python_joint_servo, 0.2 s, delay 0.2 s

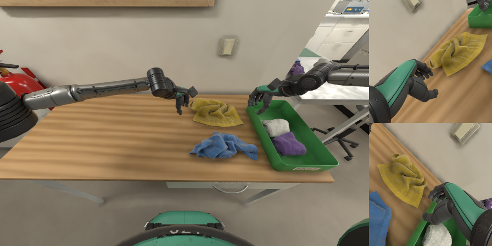R joints -37 117 26 105 91 -31 26, 533 -313 952, -3 5 -100, 98 21 -2, 43, tips 15 18 125, 21 76 125, 4 76 125, -13 76 121, -27 79 109. L joints 90 35 -93 101 54 -55 56, 547 6 938, 3 -8 -100, -92 39 -6, 41, tips 15 -19 124, 21 -75 126, 4 -74 125, -12 -76 121, -28 -78 109. Torso joints 265. Base. Head 0 43. Camera 126 0 1316, 66 0 -75, 0 -100 0
right.servo_j([-0.652, 2.045, 0.459, 1.837, 1.594, -0.549, 0.458])
right.gripper.move(0.043)
right.move_thumb(0.015, 0.018, 0.125)
right.move_index(0.021, 0.076, 0.125)
right.move_middle(0.004, 0.076, 0.125)
right.move_ring(-0.013, 0.076, 0.121)
right.move_little(-0.027, 0.079, 0.109)
left.servo_j([1.570, 0.614, -1.622, 1.771, 0.936, -0.962, 0.975])
left.gripper.move(0.041)
left.move_thumb(0.015, -0.019, 0.124)
left.move_index(0.021, -0.075, 0.126)
left.move_middle(0.004, -0.074, 0.125)
left.move_ring(-0.012, -0.076, 0.121)
left.move_little(-0.028, -0.078, 0.109)
torso.move(0.265)
base.move(0.000, 0.000, 0.000)
head.move(-0.001, 0.751)

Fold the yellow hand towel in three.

right.servo_j([-0.867, 2.199, 0.526, 1.732, 1.600, -0.372, 0.496])
right.gripper.move(0.041)
right.move_index(0.021, 0.075, 0.125)
right.move_middle(0.004, 0.075, 0.125)
right.move_ring(-0.013, 0.075, 0.121)
right.move_little(-0.027, 0.078, 0.109)
left.servo_j([1.520, 0.337, -1.637, 1.457, 0.947, -0.946, 0.990])
left.move_middle(0.004, -0.075, 0.125)
left.move_little(-0.027, -0.078, 0.109)
